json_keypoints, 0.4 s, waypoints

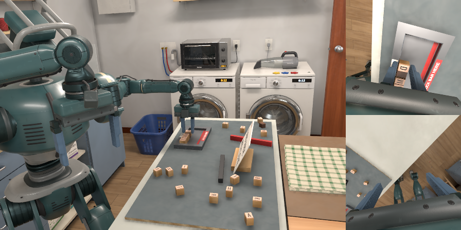R 478 -44 1174, 0 0 -100, 0 -100 0, 110. L 55 610 903, 0 0 -100, 84 55 0, 31. Base. Camera 1075 -293 1456, -74 59 -33, 64 76 -7
{"right": {"points": [478.4, -44.0, 1294.5, 478.4, 21.0, 1174.5, 478.4, -109.0, 1174.5]}, "left": {"points": [55.8, 610.3, 1023.4, 76.8, 624.0, 903.3, 34.2, 596.0, 903.5]}, "base": [0.0, 0.0, 0.000]}

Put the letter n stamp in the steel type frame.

{"right": {"points": [478.4, -43.9, 1294.4, 478.5, 21.1, 1174.5, 478.5, -108.9, 1174.4]}, "left": {"points": [57.0, 613.5, 1046.2, 78.0, 627.1, 926.1, 35.3, 599.1, 926.3]}, "base": [-0.2, 0.1, 0.000]}
